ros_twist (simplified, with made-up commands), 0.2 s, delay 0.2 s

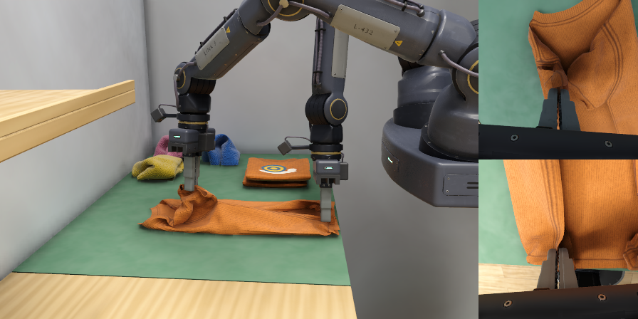R 306 64 808, -1 17 -99, 4 -98 -17, 2. L 592 72 873, 5 12 -99, -37 -92 -13, 3. Base. Camera 355 1081 1192, 13 -96 -25, -99 -12 -2

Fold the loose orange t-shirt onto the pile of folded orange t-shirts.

right_twist: {linear: {x: 0.000, y: 0.000, z: 0.000}, angular: {x: 0.00, y: 0.00, z: 0.00}}
right_gripper: {position: 0.000}
left_twist: {linear: {x: 0.002, y: -0.084, z: -0.076}, angular: {x: 0.09, y: -0.05, z: -0.37}}
left_gripper: {position: 0.000}
cmd_vel: {linear: {x: 0.000, y: 0.000}, angular: {z: 0.00}}
